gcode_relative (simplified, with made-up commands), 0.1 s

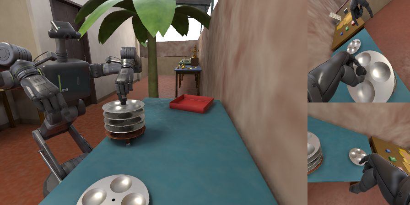R 588 -291 219, 0 21 -98, 100 0 0, 56, tips 15 -2 124, 15 95 125, 6 44 74, -10 40 66, -22 39 59. L 590 -7 205, 0 1 -100, -49 87 1, 16, tips 14 -24 124, 16 -68 125, 7 -43 67, -10 -41 59, -21 -40 54. Base. Camera 1149 -514 407, -57 76 -30, 81 59 -3

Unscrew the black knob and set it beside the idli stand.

T1 G91 G1 X0.0 Y0.0 Z0.0 A0.0 B0.0 C0.0 S56.0
T2 G91 G1 X-0.1 Y-0.1 Z-0.3 A-0.1 B0.0 C10.3 S1.3
